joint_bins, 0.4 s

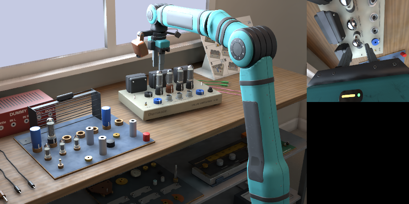R joints 19 12 83 0 85 -88, 740 -235 189, 0 0 -100, -93 36 0, 42. Camera -352 1100 762, 59 -70 -40, -76 -64 1

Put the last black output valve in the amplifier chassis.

104 123 134 128 127 146 97
